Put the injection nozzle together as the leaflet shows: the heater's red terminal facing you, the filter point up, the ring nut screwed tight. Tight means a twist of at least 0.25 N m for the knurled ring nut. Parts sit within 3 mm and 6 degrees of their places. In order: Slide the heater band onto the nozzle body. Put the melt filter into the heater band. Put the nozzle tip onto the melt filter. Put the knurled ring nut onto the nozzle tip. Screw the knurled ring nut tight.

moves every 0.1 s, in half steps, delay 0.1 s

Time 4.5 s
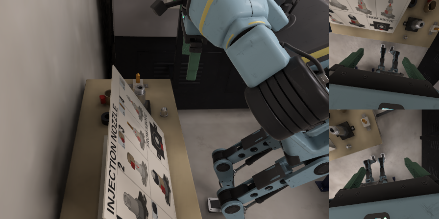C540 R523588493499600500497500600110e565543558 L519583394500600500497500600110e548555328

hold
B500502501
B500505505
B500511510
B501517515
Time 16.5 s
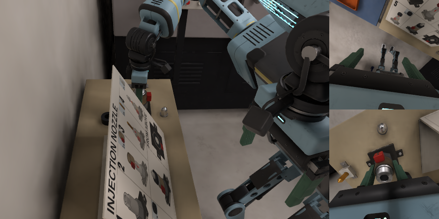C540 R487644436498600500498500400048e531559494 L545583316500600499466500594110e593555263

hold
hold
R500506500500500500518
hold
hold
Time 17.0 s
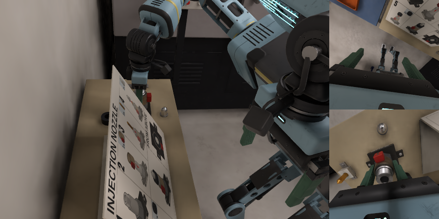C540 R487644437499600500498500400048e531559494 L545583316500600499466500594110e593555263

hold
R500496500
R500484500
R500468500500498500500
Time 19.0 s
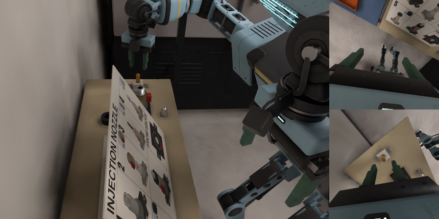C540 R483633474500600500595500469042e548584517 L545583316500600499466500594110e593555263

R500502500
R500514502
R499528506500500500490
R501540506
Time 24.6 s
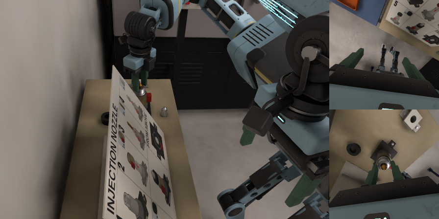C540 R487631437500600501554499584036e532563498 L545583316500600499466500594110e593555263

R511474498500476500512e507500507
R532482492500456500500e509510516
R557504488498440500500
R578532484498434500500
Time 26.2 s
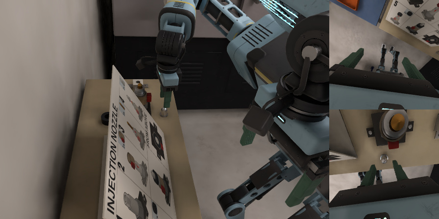C540 R509643432500600500479500598042e535570504 L545583316500600499466500594110e593555263

R500556500
R500546500
R502530500
R502516500
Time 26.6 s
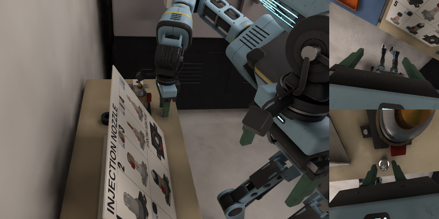C540 R509654432500600500479500598042e531572502 L545583316500600499466500594110e593555263

hold
hold
R500498500500500500460
R500498500500500500460
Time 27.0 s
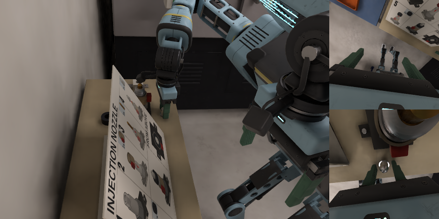C540 R509655432500600500479500598041e531573502 L545583316500600499466500594110e593555263

R498500500500500500467
hold
R500500500
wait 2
R500484500
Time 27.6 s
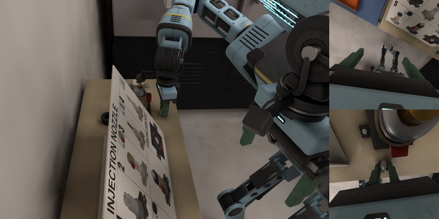C540 R509655432500600500479500598022e531573502 L545583316500600499466500594110e593555263

R500464500500498500500
R500434500500496500500
R498408500500496500500e524480513
R496392499500494500500e523478508
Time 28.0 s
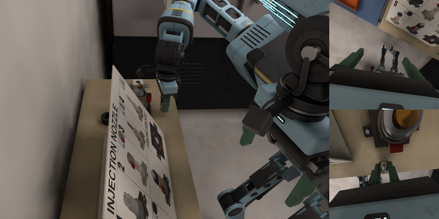C540 R509647432500600500478500598022e533571503 L545583316500600499466500594110e593555263

R491392502500492500500
R462408509500490500500
R430436513500490498500
R415472517502490498500
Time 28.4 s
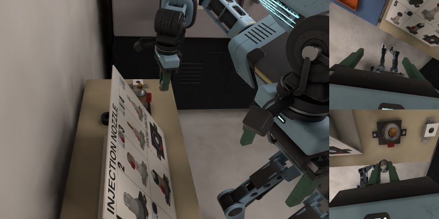C540 R507626433499600499473501596022e538566504 L545583316500600499466500594110e593555263

R417498517502492500500
R439506513
R464504507500498502500
R483502503
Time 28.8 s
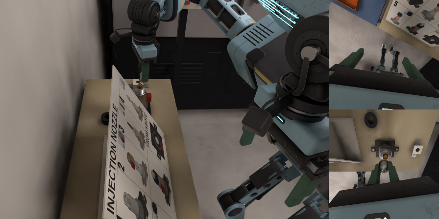C540 R489621436501600500467500594022e534564500 L545583316500600499466501594110e593555263

hold
hold
hold
R500512500
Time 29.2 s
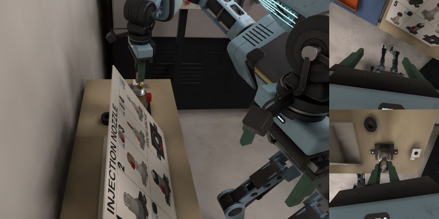C540 R487621436500600500466500594022e533563499 L545583316500600499466500594110e593555263

R502524500
R502532502
R500530500500500502500
R500524500
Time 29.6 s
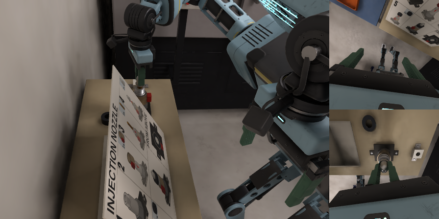C540 R487627437500600500466500594022e533565499 L545583316500600499466500594110e593555263

R502518500
hold
R500508500
hold
hold
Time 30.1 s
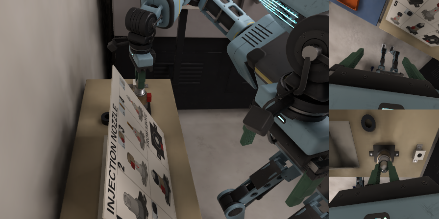C540 R487629437499600500466500594022e533566500 L545583316500600499466500594110e593555263

R500508500500500498520
hold
hold
hold
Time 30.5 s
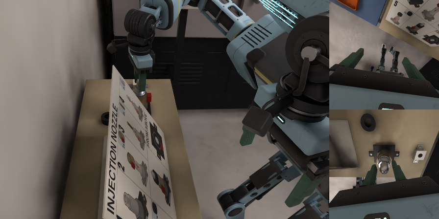C540 R487630436500600500466500594042e532566499 L545583316500600499466500594110e593555263

R502490500
R500472500
R483468491500500500526
R456480473
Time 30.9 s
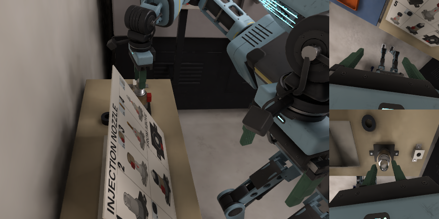C540 R487626436500600500466500594042e533565499 L545583316500600499466500594110e593555263

R430508458e452490440
R416542450
R414562449
R419562452
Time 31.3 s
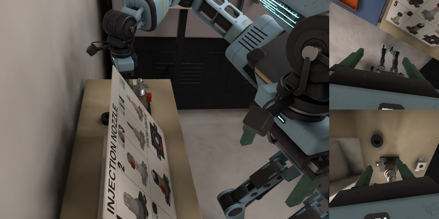C540 R472631427501600500466500594068e524563487 L545583316500600499466501594110e593555263

R442554465
R471542482
R489528496
hold
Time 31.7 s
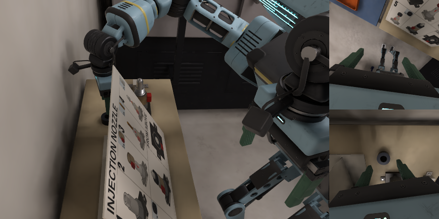C540 R462641420501600500466501594068e515567475 L545583316500600499466501594110e593555263

R500504500
hold
R500500500
R500508500500500500495
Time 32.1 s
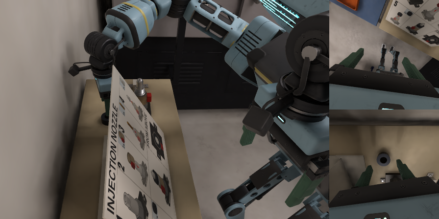C540 R462642420500600500466501594068e514568474 L545583316500600499466500594110e593555263

R500526498
R503544496
R503554496
R502552498
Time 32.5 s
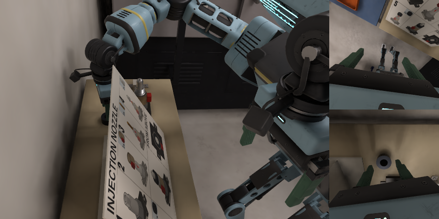C540 R462649420500600499466501594063e513570474 L545583316500600499466500594110e593555263

R500538500
R500522500
R500510498
hold
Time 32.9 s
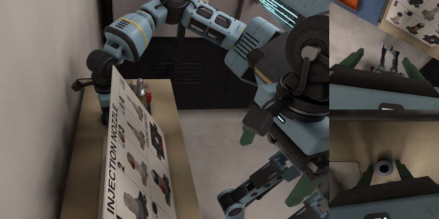C540 R462656420500600499466501594063e512573473 L545583316500600499466500594110e593555263

R500500500
R500498500500500500460
R500498500500502500460
R500500500500502500460
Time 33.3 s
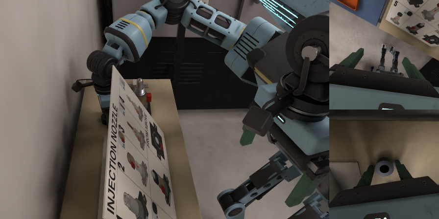C540 R462656419500600499466501594054e511573472 L545583316500600499466500594110e593555263

R500500500500500500460
R500500500500498500490
R500500500500500500490
R500500500500500500490
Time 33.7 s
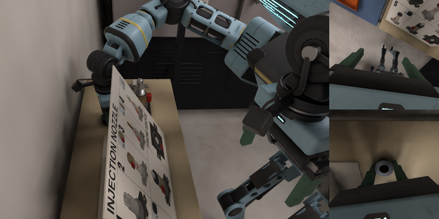C540 R462656419500600499466501594047e511573472 L545583316500600499466500594110e593555263

hold
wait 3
R500486500
R502468502500498500500
R504438513500494500500
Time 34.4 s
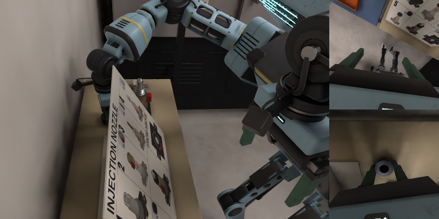C540 R462655420500600500466501594047e512573473 L545583316500600499466500594110e593555263

R505416525500490500500
R510406543500488500500e532474545
R514406556500488500500
R515408562500488500500
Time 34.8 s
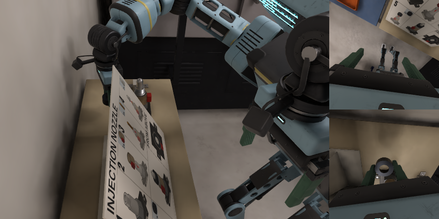C540 R463639425500600500460500592047e517567479 L545583316500600500466500594110e593555263

R522408559500486498500
R550428540500484498500
R576452520500484500500
R585478502500486500500
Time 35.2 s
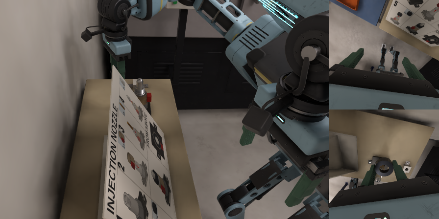C540 R469620437500600499451501587047e526563490 L545583316500600499466500594110e593555263

R579498488500490498500
R557506486500494498500
R534506490500496498500
R515504495
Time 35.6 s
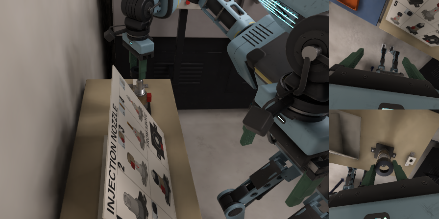C540 R486618436500600500444500583047e533563498 L545583316500600500466500594110e593555263

hold
hold
hold
R500512500
R502528502
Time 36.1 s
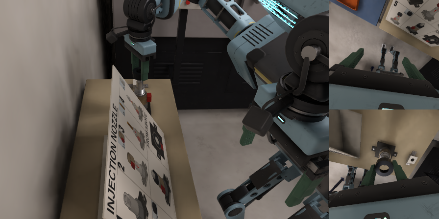C540 R487619436500600500443500582047e533563499 L545583316500600499466500594110e593555263

R501538504e495520507
R500540502
R500534500
R502528500
